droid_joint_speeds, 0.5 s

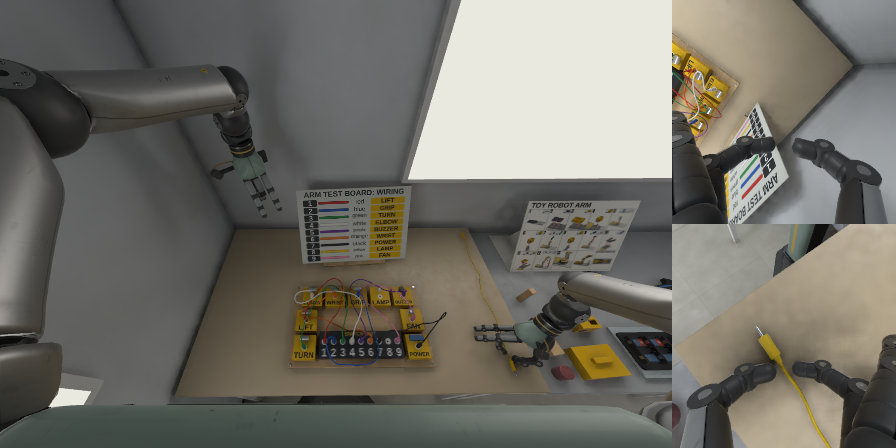R joints 59 66 -114 62 -57 31 30, 281 -537 4, -32 34 -88, 57 82 11, 15, tips 0 -17 128, 23 103 129, 0 16 131, -23 102 129. L joints 111 23 -124 67 -74 28 -13, 658 238 340, 0 -1 -100, 82 57 0, 16, tips 0 18 129, 23 -103 129, 0 -16 131, -23 -103 129. Torso joints 839. Base. Head 0 49. Camera 134 -2 803, 66 0 -75, 0 -100 0

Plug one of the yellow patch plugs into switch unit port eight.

[-0.01, -0.02, 0.00, -0.03, 0.01, 0.02, -0.01, 0.87, 0.000, 0.000, 0.002, 0.000, 0.000, 0.000, 0.000, -0.003, 0.000, 0.000, 0.000, 0.000, 0.00, -0.01, 0.00, -0.02, 0.00, 0.01, 0.00, 0.87, 0.000, 0.000, 0.000, 0.000, 0.000, 0.000, 0.000, 0.000, 0.000, 0.000, 0.000, 0.000, -0.001, 0.000, 0.000, 0.000, 0.00, 0.00]
